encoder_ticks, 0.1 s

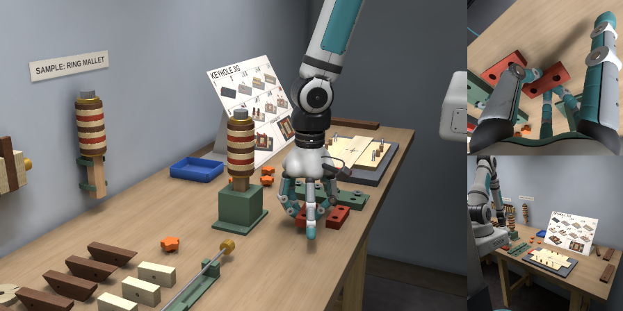R joints -34 38 125 1 17 28, 398 228 873, 0 0 -100, 100 9 0, 24, tips 0 -21 146, 102 -33 138, 8 18 144, -7 18 145, -102 -33 139. Torso joints 777. Base. Camera 129 1112 1309, 42 -85 -32, -90 -44 -1
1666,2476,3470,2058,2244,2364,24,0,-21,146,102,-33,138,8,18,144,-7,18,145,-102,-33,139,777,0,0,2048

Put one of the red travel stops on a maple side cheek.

1746,2424,3528,2058,2238,2295,9,0,5,130,100,-32,140,5,-2,135,-5,-3,134,-98,-32,141,777,0,0,2048
